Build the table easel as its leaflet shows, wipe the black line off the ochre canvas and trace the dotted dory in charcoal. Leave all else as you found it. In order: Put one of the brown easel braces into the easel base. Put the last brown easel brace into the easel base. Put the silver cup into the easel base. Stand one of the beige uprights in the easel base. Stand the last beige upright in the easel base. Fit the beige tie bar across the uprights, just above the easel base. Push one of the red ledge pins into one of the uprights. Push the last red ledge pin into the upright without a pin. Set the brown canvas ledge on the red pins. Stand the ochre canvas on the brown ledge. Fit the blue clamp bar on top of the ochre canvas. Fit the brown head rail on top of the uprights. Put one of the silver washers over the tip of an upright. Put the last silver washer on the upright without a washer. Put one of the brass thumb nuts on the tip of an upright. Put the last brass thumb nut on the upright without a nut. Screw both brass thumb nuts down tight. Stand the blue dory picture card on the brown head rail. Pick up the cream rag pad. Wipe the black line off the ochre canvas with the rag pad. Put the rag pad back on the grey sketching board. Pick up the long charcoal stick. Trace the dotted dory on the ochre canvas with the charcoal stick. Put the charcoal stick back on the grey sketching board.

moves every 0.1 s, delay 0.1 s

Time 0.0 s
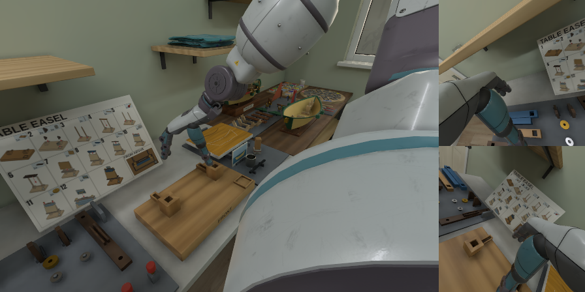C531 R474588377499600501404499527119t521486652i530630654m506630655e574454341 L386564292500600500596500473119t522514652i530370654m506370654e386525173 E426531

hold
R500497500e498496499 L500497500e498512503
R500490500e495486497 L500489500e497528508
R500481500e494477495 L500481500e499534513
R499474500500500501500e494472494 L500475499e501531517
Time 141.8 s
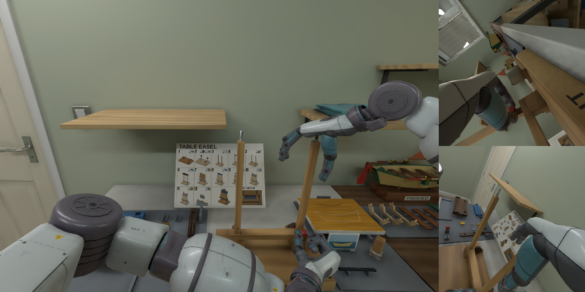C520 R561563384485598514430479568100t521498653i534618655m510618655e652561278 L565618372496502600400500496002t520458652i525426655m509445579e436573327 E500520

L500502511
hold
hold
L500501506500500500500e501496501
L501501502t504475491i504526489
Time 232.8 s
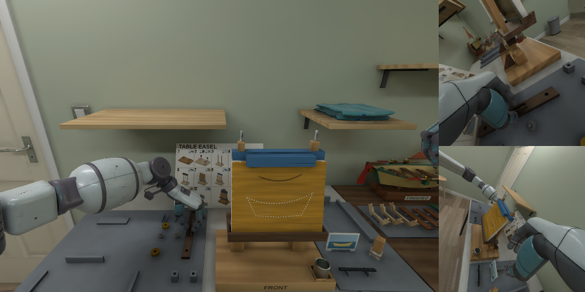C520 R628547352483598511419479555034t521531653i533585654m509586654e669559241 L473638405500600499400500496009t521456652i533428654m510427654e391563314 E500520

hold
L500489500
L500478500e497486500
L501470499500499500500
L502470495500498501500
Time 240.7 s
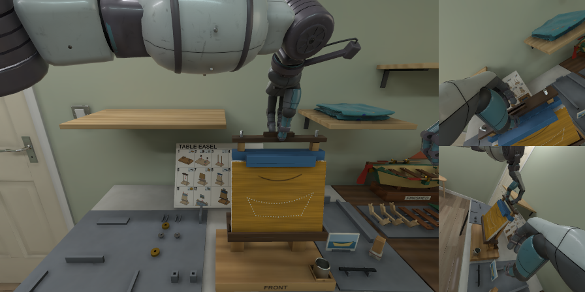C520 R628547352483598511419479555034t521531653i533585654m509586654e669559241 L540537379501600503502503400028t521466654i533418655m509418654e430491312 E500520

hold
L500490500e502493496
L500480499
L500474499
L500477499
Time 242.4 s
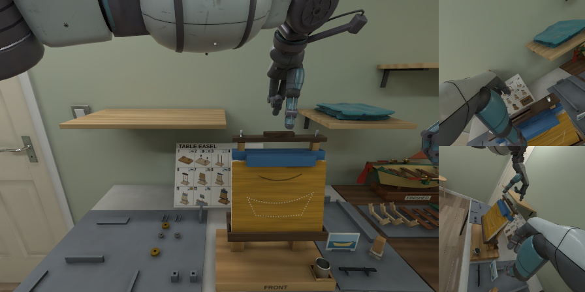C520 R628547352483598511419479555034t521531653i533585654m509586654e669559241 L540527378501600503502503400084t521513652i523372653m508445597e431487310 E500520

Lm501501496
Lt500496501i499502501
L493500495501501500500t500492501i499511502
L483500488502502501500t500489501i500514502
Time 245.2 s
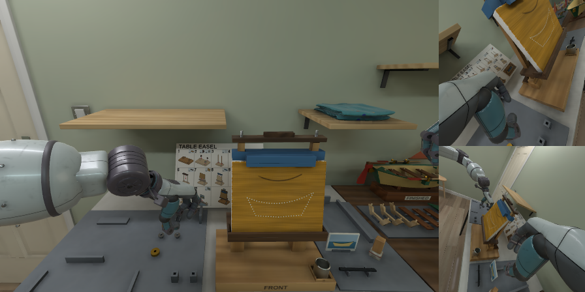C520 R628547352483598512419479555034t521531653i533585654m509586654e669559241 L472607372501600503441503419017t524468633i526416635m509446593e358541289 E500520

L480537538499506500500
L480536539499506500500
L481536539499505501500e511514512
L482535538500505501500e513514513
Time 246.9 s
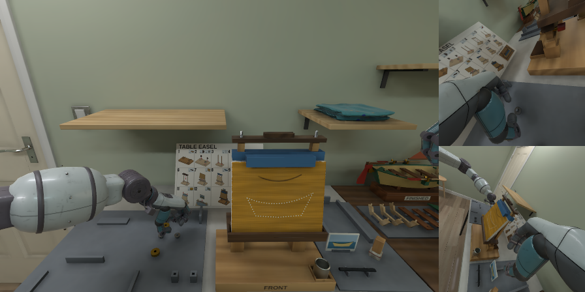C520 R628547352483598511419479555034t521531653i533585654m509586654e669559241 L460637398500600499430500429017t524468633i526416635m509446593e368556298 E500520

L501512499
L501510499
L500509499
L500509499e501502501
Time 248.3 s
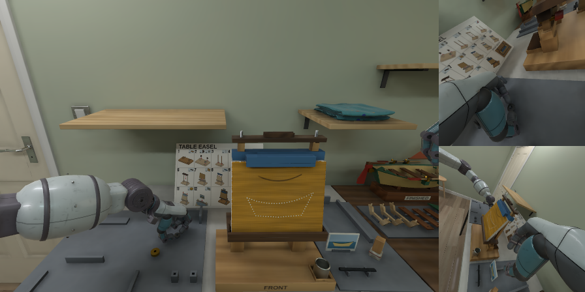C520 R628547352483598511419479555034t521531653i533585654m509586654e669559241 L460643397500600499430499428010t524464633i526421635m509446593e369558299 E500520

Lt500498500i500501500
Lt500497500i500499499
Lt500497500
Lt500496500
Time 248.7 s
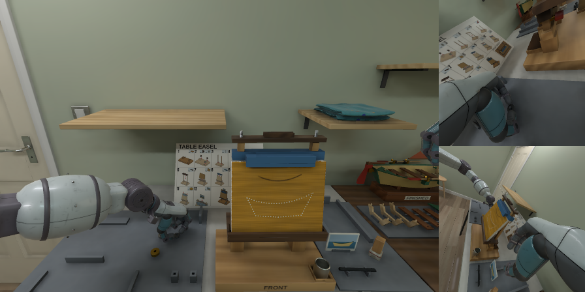C520 R628547352483598511419479555034t521531653i533585654m509586654e669559241 L460643397500600499430499428006t524460633i527422635m509446593e369558299 E500520

Lt500496500
hold
Lt500497500
Lt500501500
Lt500499499i500503499m500500498
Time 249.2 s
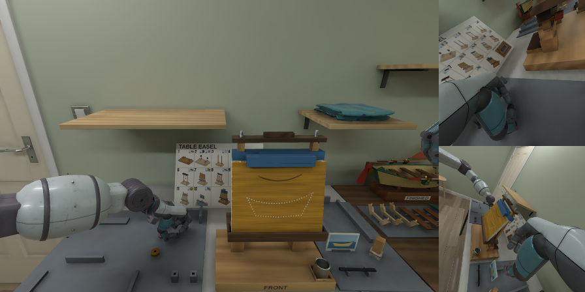C520 R628547352483598511419479555034t521531653i533585654m509586654e669559241 L460643397500600499430499428003t524457633i527421635m509446593e368558299 E500520

Lt500501499i500502500m500501496
Lt500500499i500502500
Lt500499499m500500496
Lm500500497
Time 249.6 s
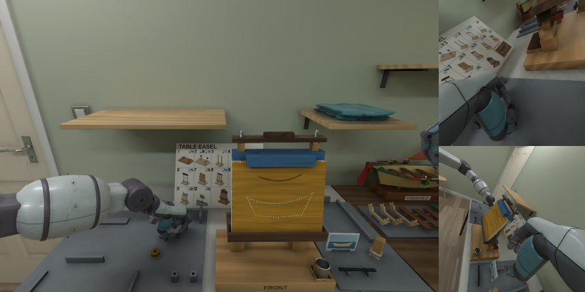C520 R628547352483598511419479555034t521531653i533585654m509586654e669559241 L460643397500600499430499428003t524458633i526423635m509447589e369558299 E500520

Lm500499497
Li500502499m500499498
Lm500499498
hold
L500499500
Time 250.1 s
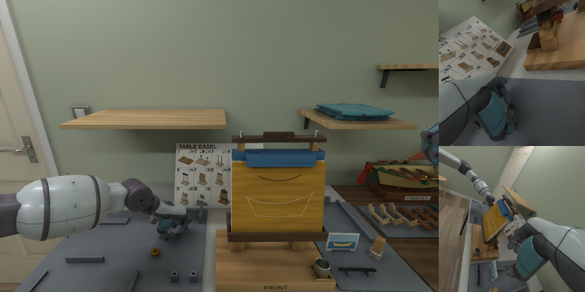C520 R628547352483598511419479555034t521531653i533585654m509586654e669559241 L460643397500600499430499428004t524458633i526423635m509445585e369558299 E500520

L500496500m500500499
L500493500
L500491500t500498499m500500499
L500489500m500500499
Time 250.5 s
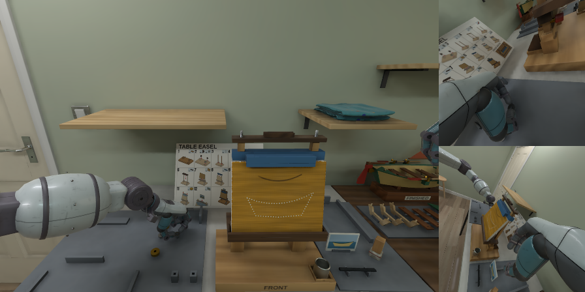C520 R628547352483598511419479555034t521531653i533585654m509586654e669559241 L460641397500600499430499428004t524458633i526423635m509445584e368557298 E500520

L500482500
L502474498m500500499
L507468491500501500500e494484495
L513466482500502499500m500500499e493482494
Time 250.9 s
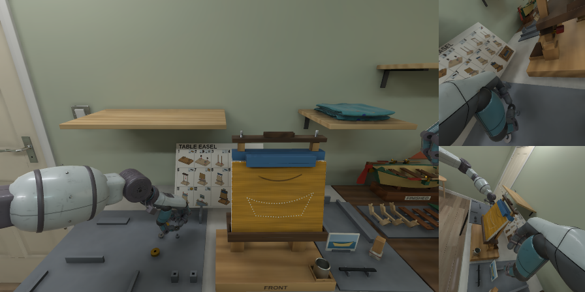C520 R628547352483598511419479555034t521531653i533585654m509586654e669559241 L462632396500600499430500429004t524458633i526423635m509445583e367553297 E500520

L520465473501502499500e492482493
L525466466501503499500t501497499i501503499m500500499e491484492
Re500500501 L527465464500503499500m500500499e493484493
L526464464500503499500e495483494
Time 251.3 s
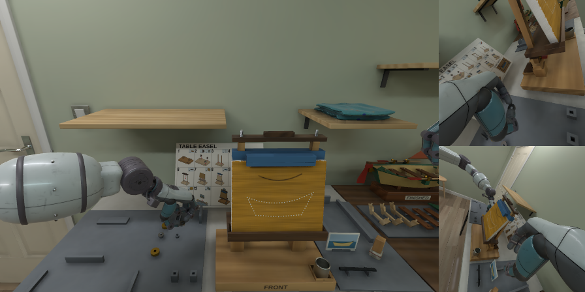C520 R628547351483598511419479555034t521531653i533585654m509586654e669559241 L471617383501600501427502431004t524458633i527423635m509445582e363545294 E500520

L527463464500504498500i500503499m500500499e495483494
L527466463500504498500e496485495
L528465464500503499500e498485497
L528463466501503499500e502484500
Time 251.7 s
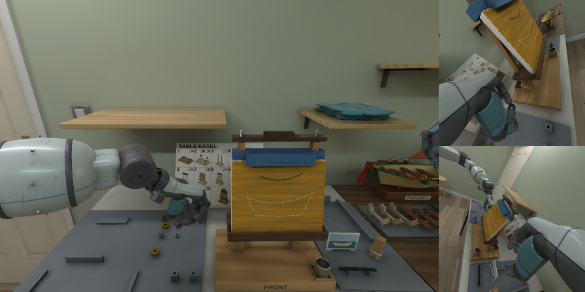C520 R628547352483598512419479555034t521531653i533585654m509586654e669559241 L482602368503600502424504435004t524458633i526423635m509445581e362539292 E500520

L529464467500504499500e505482502
L531463470501505499500e508482505
L534460474501506500500e513479509
L535461477501506500500e518478512
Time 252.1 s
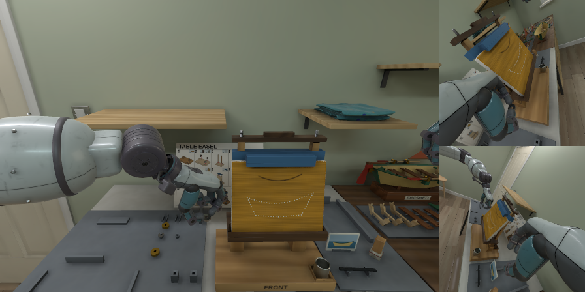C520 R629547352483598512419479555034t521531653i533585654m509586654e669559241 L495587356504600504420506440004t524458633i526423635m509445581e365531294 E500520

L536459482501506501500e522475514
L538458486502506501500e527474516
L539459489502507502500e530474517
L539459493502507502500e533474517
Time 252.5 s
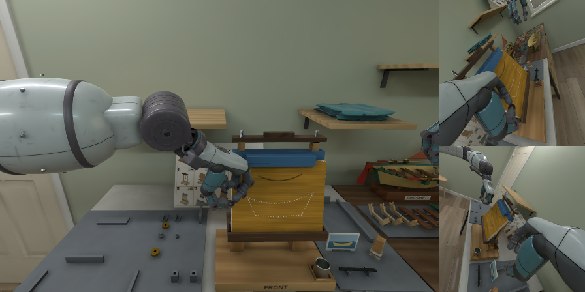C520 R628547352483598511419480555034t521531653i533585654m509586654e669559241 L510570349503600507415506448004t525458633i526423635m509445581e376520301 E500520

L540459498502507502500e537476518
L541460503501507501500e540478518
L542462508500507501500e542481518
L542463514500507501500e544484518
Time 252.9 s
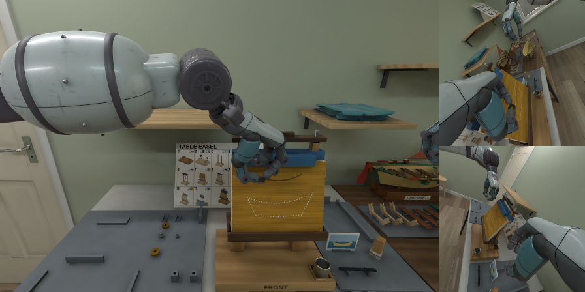C520 R628547352483598511419480555034t521531653i533585654m509586654e669559241 L526553350501600508410504457004t525458633i526423635m509445581e392511308 E500520

L542467519500507501500e546488518
L541469524499506501500e548490517
L540473529498505501500e550493516
L539474533498505500500e552496515
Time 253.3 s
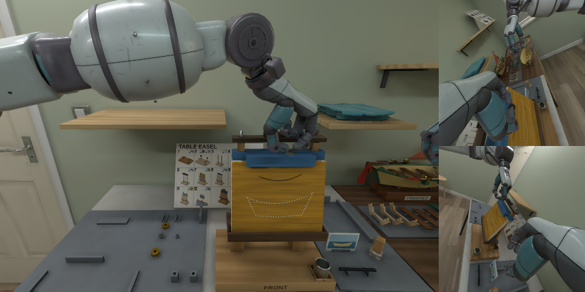C520 R628547352483598511419480555034t521531653i533585654m509586654e669559241 L543541359499600506406501465004t525458633i526423635m509445581e412506315 E500520

L539476535498504500500
L538477535497504500500
L536480533498504500500
L532486530498504500500
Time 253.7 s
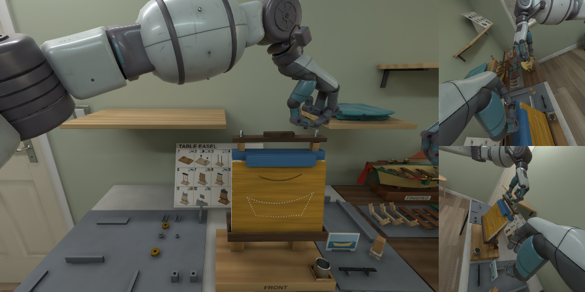C520 R628547352483598511419480555034t521531653i533585654m509586654e669559241 L559531373499600501404499471004t525458633i526423635m509445581e436507321 E500520

L521499520e533503503
L509512509e511504502
L501511502
L498505500
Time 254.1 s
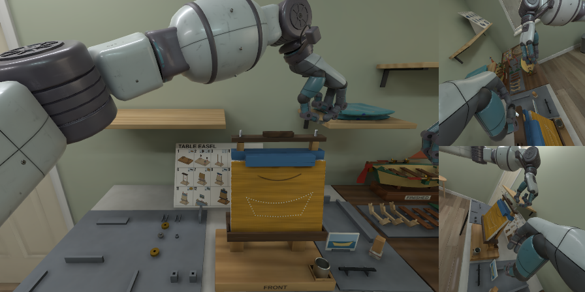C520 R628547351483598511419479555034t521531653i533585654m509586654e669559241 L565532378499600499404499473004t525458633i526423635m509445581e445508322 E500520

hold
hold
L501500500
hold
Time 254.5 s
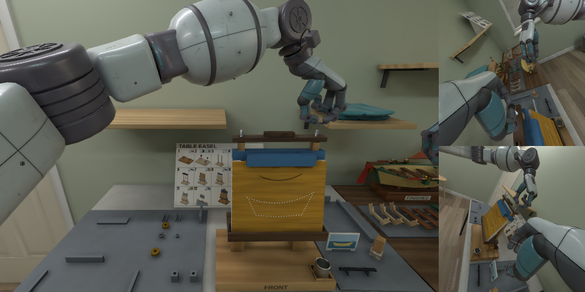C520 R628547352483598512419479555034t521531653i533585654m509586654e669559241 L565533379499600500404499473004t525458633i526423635m509445581e444508322 E500520

hold
hold
hold
hold
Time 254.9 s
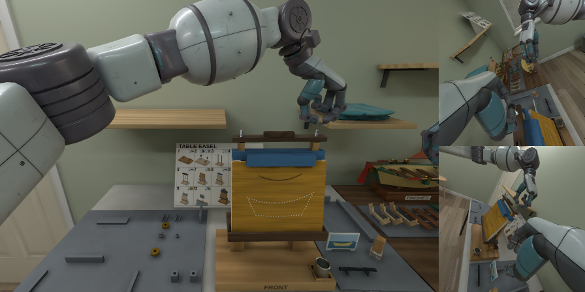C520 R628547352483598511419479555034t521531653i533585654m509586654e669559241 L565532379499600500404499473004t525458633i526423635m509445581e444508322 E500520

L500503501499500499500
L499506502498500498500
L498508503497500497500
L497507503497500497500t499497499
L498505502498500498500
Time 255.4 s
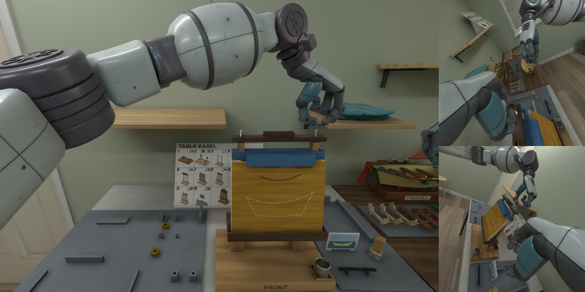C520 R628547351483598512419479555034t521531653i533585654m509586654e669559241 L565535379502600497404502473004t525458633i526423635m509445581e443512323 E500520

hold
hold
hold
L500502500
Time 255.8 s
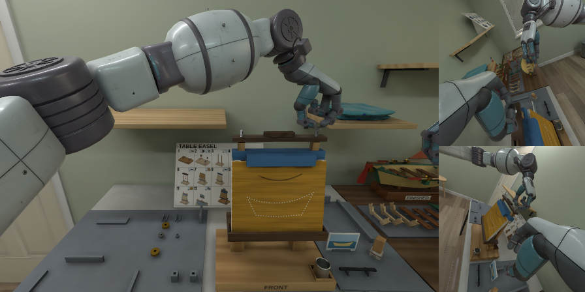C520 R628547351483598512419479555034t521531653i533585654m509586654e669559241 L564535379504600496404502473004t523458633i526423635m509445581e442512323 E500520

L500504500
L500505500
L500504500
L500505500
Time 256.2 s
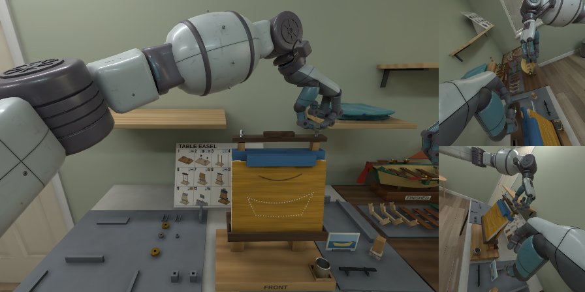C520 R628547351483598511419479555034t521531653i533585654m509586654e669559241 L564537379504600496404502473004t523458633i526423635m509445581e442513323 E500520

L500507500
L500508500
L500507500
L500504500
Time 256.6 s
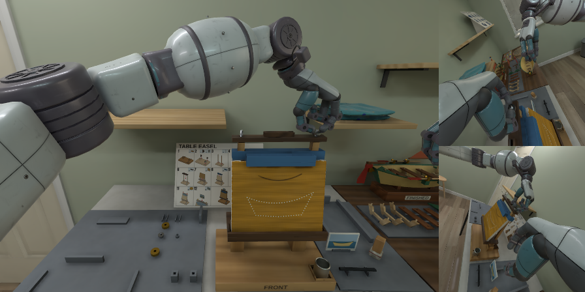C520 R628547351483598511419479555034t521531653i533585654m509586654e669559241 L564540379503600496404502473004t523458633i526423635m509445581e441515324 E500520

hold
hold
hold
Lt501498500
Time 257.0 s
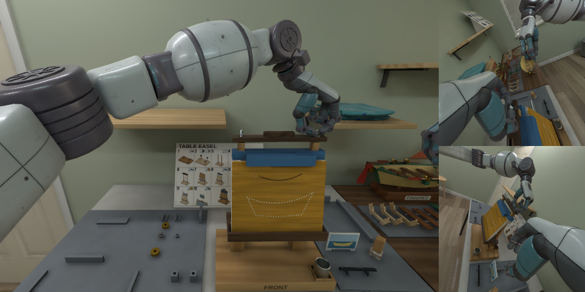C520 R628547351483598511419479555034t521531653i533585654m509586654e669559241 L564540379504600496404502473004t523458633i526423635m509445581e441515324 E500520

Lt500499500i500501500
Lt500501500i500499500
L500501500
Lt500502500i500498500
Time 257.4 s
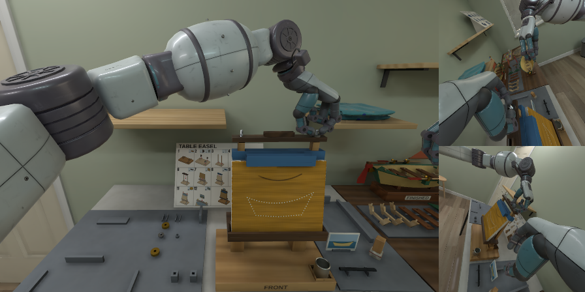C520 R628547351483598511419479555034t521531653i533585654m509586654e669559241 L564540379504600496404502473004t524458633i526423635m509445581e441515324 E500520

Lt500505500i499496500m500501504
Lt500507500i499495500m500500507
Lm500501509
Lt501504500m500500507
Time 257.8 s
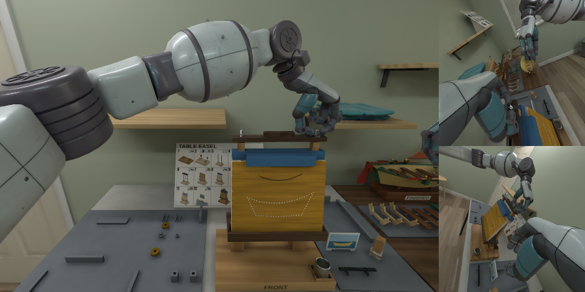C520 R628547351483598511419479555034t521531653i533585654m509586654e669559241 L564540379504600496404502473011t523464633i526418635m509446586e441515324 E500520

Lm500500505
hold
hold
L500488501e504491498
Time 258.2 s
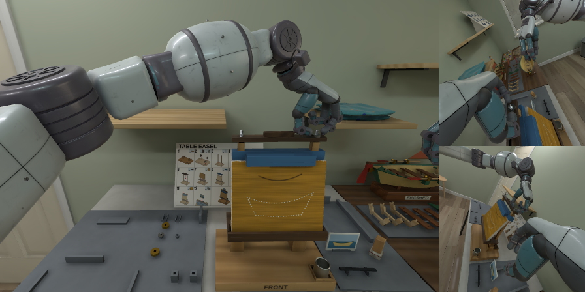C520 R628547351483598511419479555034t521531653i533585654m509586654e669559241 L564540379504600496404502473014t524466633i526417635m509446592e441515324 E500520

L498477500t500502500i500498500e503487496
L493471496501496498500e489482493
L486477491503491496500e473484493
L480483488505486494500e457484490
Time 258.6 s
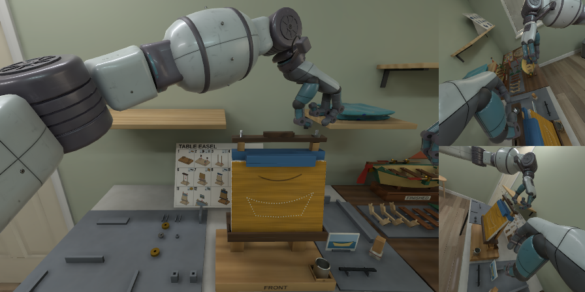C520 R628547352483598511419479555034t521531653i533585654m509586654e669559241 L562532379505600497405504469017t524468633i526415635m509446592e437509322 E500520

L476490485506484493500e450485487
L476494484506484492500e450484484
L477495483505484493500e454482481
L478494483505484493500e459479479
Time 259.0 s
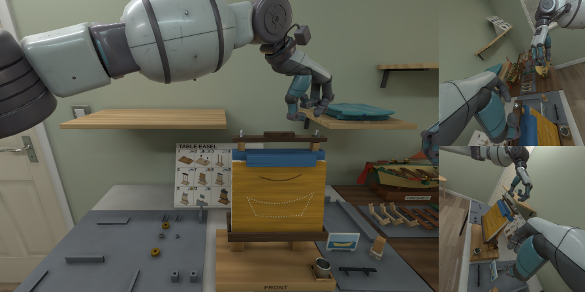C520 R628547352483598512419479555034t521531653i533585654m509586654e669559241 L554528373514599508415516450017t524468633i526415635m509446592e418502315 E500520

L478495482505483493500
L476497482506483493500
L474498483506484493500
L470499485506484493500e470487478
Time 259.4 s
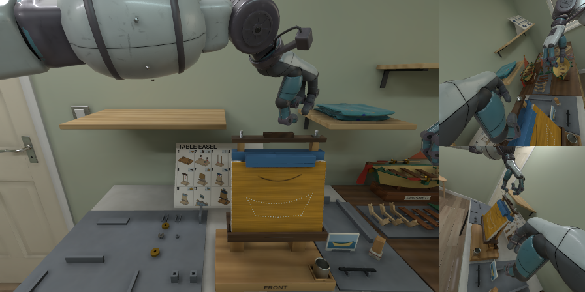C520 R628547352483598512419479555034t521531653i533585654m509586654e669559241 L544527367521596521432529433017t524468633i526415635m509446592e402495306 E500520

L467502486505483494500e470491479
L461507488505483496500e469506486
L456511490505483497500e467520492
L451516495505485498500e465520489
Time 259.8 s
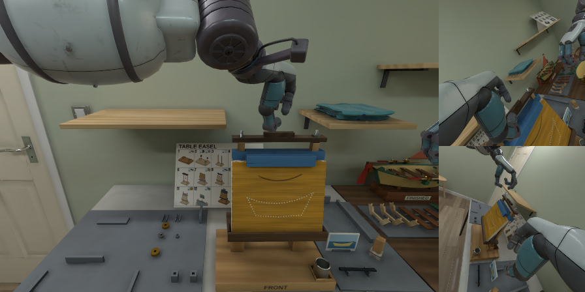C520 R628547352483598512419479555034t521531653i533585654m509586654e669559241 L530528362522592534452540422017t524468633i526415635m509446592e389497300 E500520

L450520498505487500500e467514485
L450523502503490502500e469514484
L452525504502492504500e469516484
L453527507501494505500e470518484
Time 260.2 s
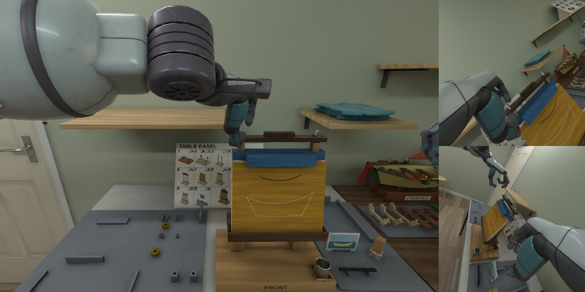C520 R628547352483598512419479555034t521531653i533585654m509586654e669559241 L509536361516589543466546418017t524468633i526415635m509446592e375503293 E500520

L454530509500496505500e471519483
L455532512500497504500e472521483
L457535512499498504500e474523484
L461537513498500504500e476524485
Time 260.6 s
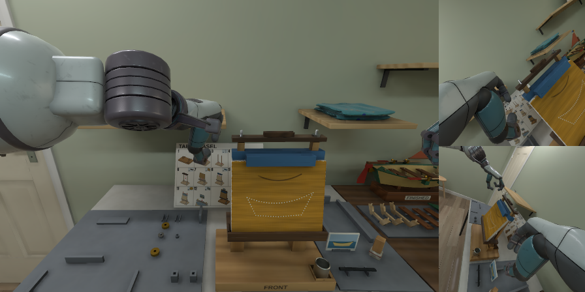C520 R628547352483598512419479555034t521531653i533585654m509586654e669559241 L490548365509589545468545417017t524468633i526415635m509446592e363512286 E500520

L464539514496502504500e478523485
L466541516495503504500e481521486
L469542518495504503500e484520488
L472545519494505503500e488519492
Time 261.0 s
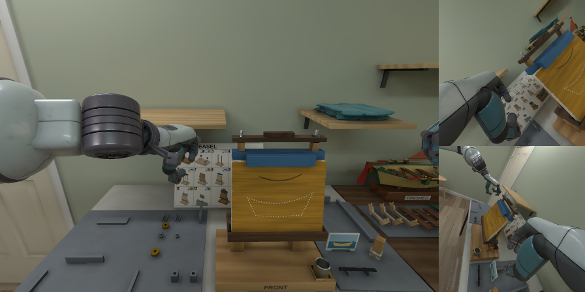C520 R628547352483598512419479555034t521531653i533585654m509586654e669559241 L475564371505592539463538415017t524468633i526415635m509446592e355521280 E500520

L475545520493506503500e491517495
L477547520492507503500e496514499
L478548520492508503500e498512501
L479547521492508502500e500509503
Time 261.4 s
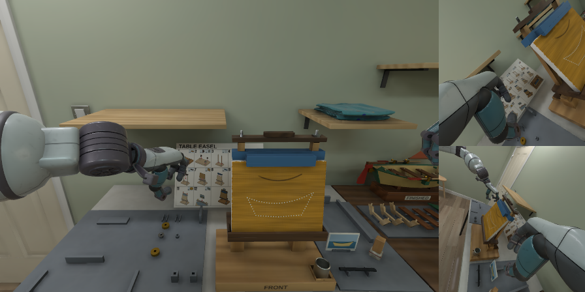C520 R628547351483598512419479555034t521531653i533585654m509586654e669559241 L465584378504596529454528416017t524468633i526415635m509446592e353527279 E500520

L479546521492508502500
L479547521492508502500
L479547521492508503500
L478548521492508503500e510511515
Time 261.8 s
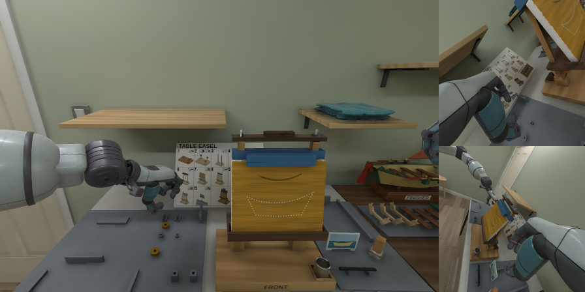C520 R628546351483598512419479555034t521531653i533585654m509586654e669559241 L456603386504598517443517420017t524468633i526415635m509446592e355531283 E500520

L479548520492508503500e511511515
L480546520493507502500
L481545519493507502500
L484535516494506502500
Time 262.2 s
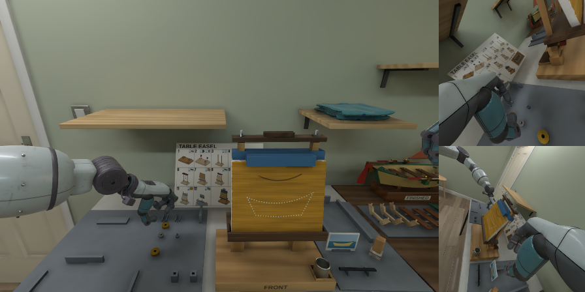C520 R628547351483598511419479555034t521531653i533585654m509586654e669559241 L448623394502600506434506425017t524468633i526415635m509446592e360539290 E500520

L488527511495504502500
L494514506498502501500
L498505502500501501500
Le501497501
